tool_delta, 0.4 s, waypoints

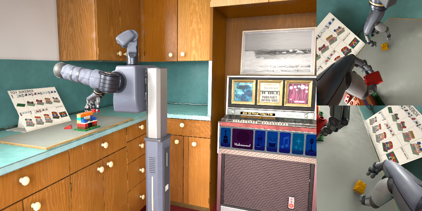R -504 343 2140, -1 100 0, -90 0 -44, 54, tips 15 12 124, 24 81 125, 6 81 126, -10 40 66, -21 39 60. L -447 293 1972, 0 100 0, 75 0 -66, 26, tips 15 -25 124, 24 -65 126, 7 -67 125, -9 -40 61, -21 -40 55. Base. Camera 413, 0 13 99, 100 1 0

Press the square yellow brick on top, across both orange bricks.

R500500500500500500499t500500500m500500500r500500500l500500500 L435529463500500473485t503474492i498514496m499511496r499499495l500499497 B500500500
